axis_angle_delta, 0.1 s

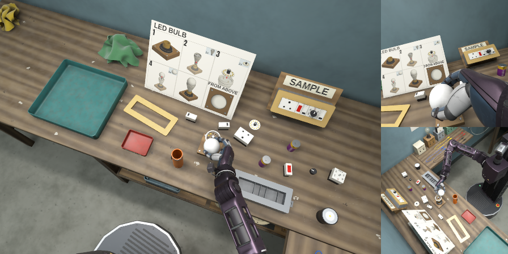R 594 -68 145, 21 78 -59, 97 -26 1, 49, tips 12 9 104, 21 69 106, 5 72 105, -8 34 48, -18 34 43. Base. Camera 302 -150 980, 34 20 -92, 53 -85 1

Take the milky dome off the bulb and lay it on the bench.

position: -4.2 -1.5 -4.0; rotation: -0.82 0.58 0.00 1.1; gripper: 3.4; thumb: 0.2 2.5 -0.4; index: -0.1 -1.3 -0.1; middle: 0.0 -1.3 -0.2; ring: 0.0 0.0 0.0; little: 0.0 0.0 0.0
base: 0.0 0.0 0.0
